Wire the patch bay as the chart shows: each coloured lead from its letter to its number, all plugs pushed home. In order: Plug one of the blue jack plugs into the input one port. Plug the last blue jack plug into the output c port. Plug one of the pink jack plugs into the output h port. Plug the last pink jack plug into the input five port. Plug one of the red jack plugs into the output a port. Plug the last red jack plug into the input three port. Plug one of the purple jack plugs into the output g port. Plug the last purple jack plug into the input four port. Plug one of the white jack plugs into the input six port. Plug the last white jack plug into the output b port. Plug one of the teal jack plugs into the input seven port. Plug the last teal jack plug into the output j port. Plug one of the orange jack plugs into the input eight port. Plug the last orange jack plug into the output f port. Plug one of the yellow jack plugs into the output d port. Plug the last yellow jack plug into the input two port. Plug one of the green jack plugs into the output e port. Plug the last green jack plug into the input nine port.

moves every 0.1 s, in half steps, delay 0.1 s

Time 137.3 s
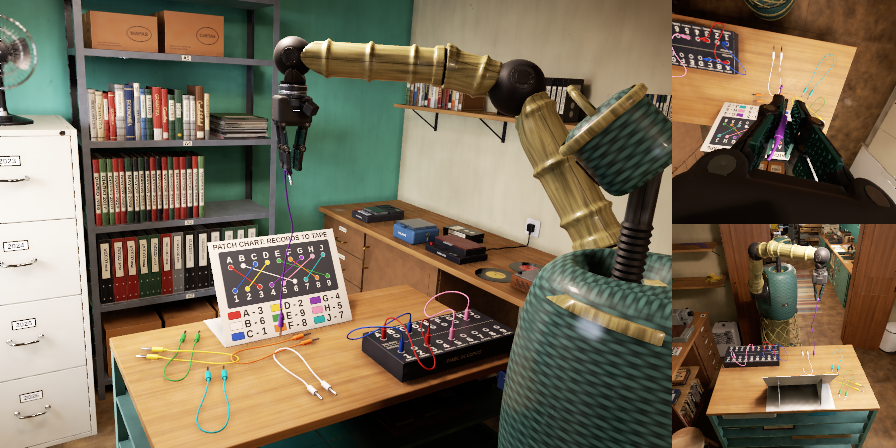C515 R474550568500600500408500462012e593502551

hold
hold
hold
hold
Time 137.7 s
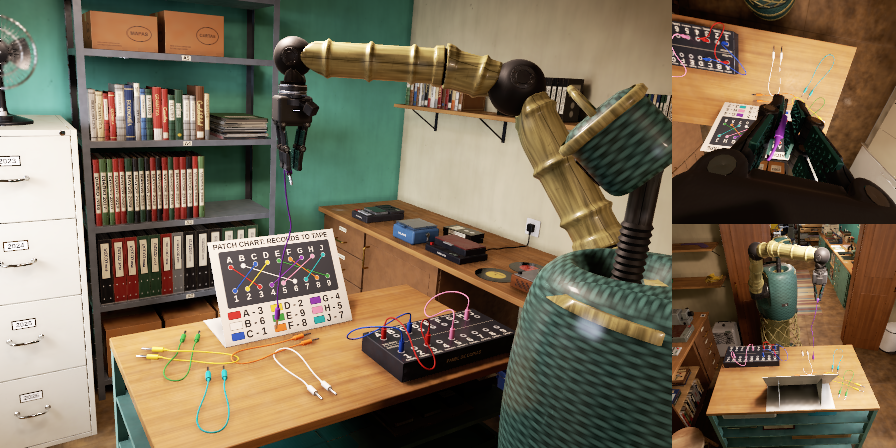C515 R474550568500600500408500462012e593502551

hold
hold
hold
hold
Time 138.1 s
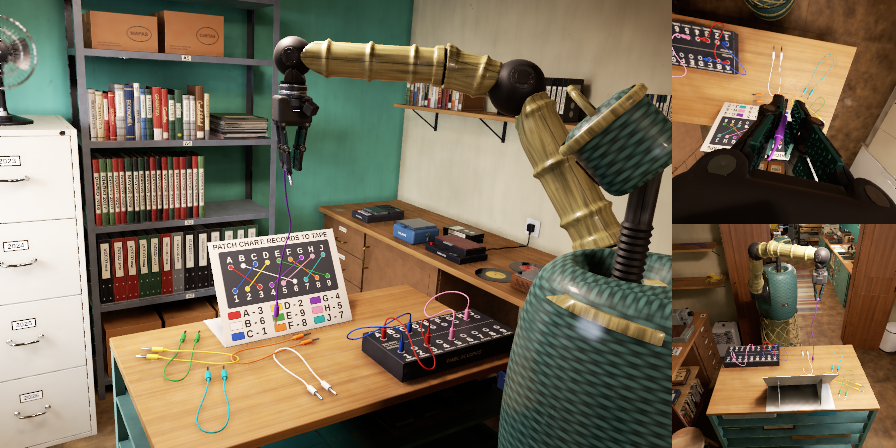C515 R474550568500600500408500462012e593502551

hold
hold
hold
hold
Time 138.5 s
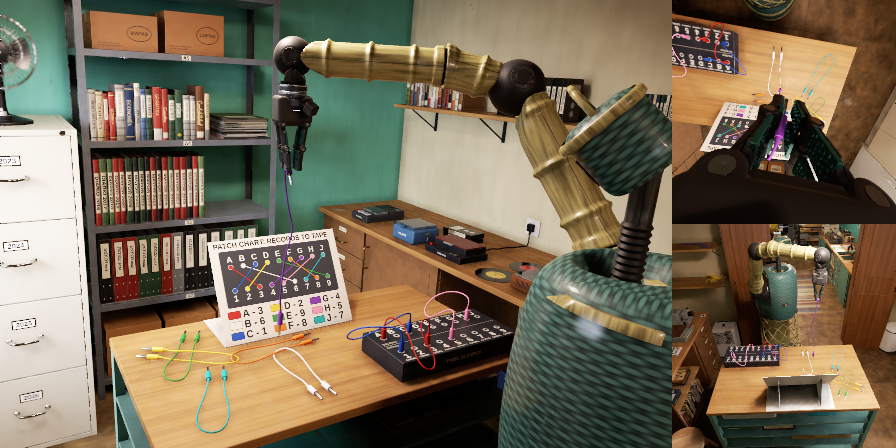C515 R474550568500600500408500462012e593502551

hold
hold
hold
hold
